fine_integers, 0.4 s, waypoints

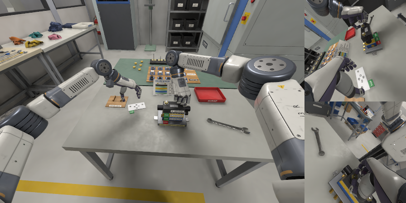R 551 -172 124, 0 1 -100, -97 -23 0, 7, tips 18 31 106, 18 62 108, 6 45 63, -10 43 56, -22 41 51. L 622 94 111, 0 0 -100, -33 94 0, 70, tips 15 -4 125, 21 -90 126, 4 -90 125, -12 -90 122, -27 -91 109. Base. Head -2 43. Camera 132 -4 533, 73 -3 -68, -4 -100 0
55150,-17157,12399,-24617,19410,30,717,1840,3125,10596,1827,6220,10783,647,4464,6317,-1002,4286,5620,-2185,4149,5074,62169,9411,11067,5270,-30957,-17,7037,1515,-448,12450,2097,-8969,12571,360,-9001,12535,-1240,-9009,12162,-2719,-9094,10858,0,0,0,-429,7494

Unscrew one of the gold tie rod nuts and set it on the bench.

55270,-17182,12315,-19075,24933,-71,1464,1740,2625,10696,1727,6920,10783,646,4329,7161,-996,4157,6113,-2107,3922,5678,62197,9429,11031,5271,-30953,-15,7038,1529,-422,12449,2093,-8989,12569,357,-8981,12534,-1244,-8980,12160,-2734,-9225,10848,1,13,0,-434,7495
